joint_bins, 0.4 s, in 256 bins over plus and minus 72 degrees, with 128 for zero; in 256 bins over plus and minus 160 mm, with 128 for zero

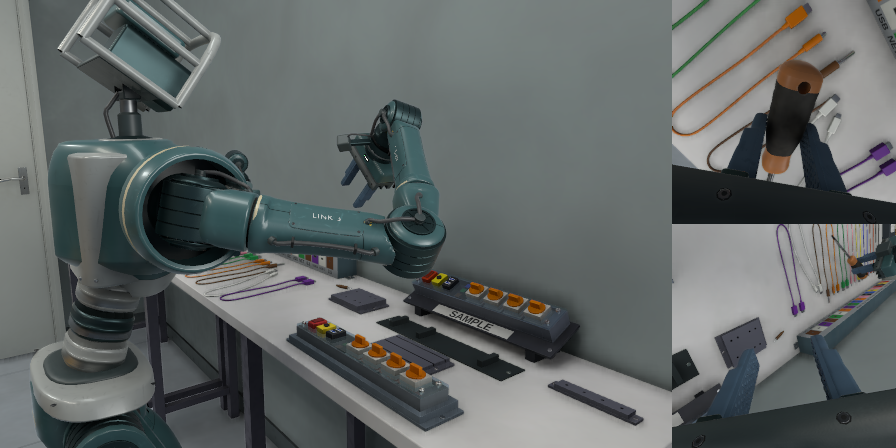R joints 76 34 -47 98 -75 86 -117, 459 -51 1150, 0 71 -70, -1 70 71, 50. L joints 104 78 -103 93 -94 85 56, 452 490 982, 12 8 -99, 66 -75 1, 32. Torso joints 396. Base. Camera -197 -939 1288, 56 81 -18, 82 -57 -1

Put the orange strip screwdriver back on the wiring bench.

128 128 128 128 128 128 128 115 130 126 121 107 135 128 136 0 128 128 128 128
